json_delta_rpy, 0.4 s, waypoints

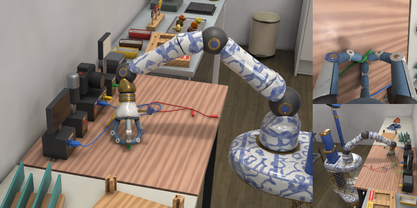R 570 212 6, -18 49 -85, 67 70 26, 16, tips 0 -16 132, 14 8 133, -14 9 133. Base. Camera 135 1695 989, 20 -86 -47, -97 -24 3

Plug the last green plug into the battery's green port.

{"arm": {"position": {"x": -0.3, "y": 0.3, "z": -1.1}, "rotation": {"roll": 0.5, "pitch": -0.2, "yaw": -0.1}, "grip": 0.04, "thumb": {"thumb_x": 0.0, "thumb_y": 6.3, "thumb_z": 0.1}, "index": {"index_x": -1.2, "index_y": -0.6, "index_z": -0.5}, "middle": {"middle_x": 7.2, "middle_y": -4.8, "middle_z": 0.3}}}
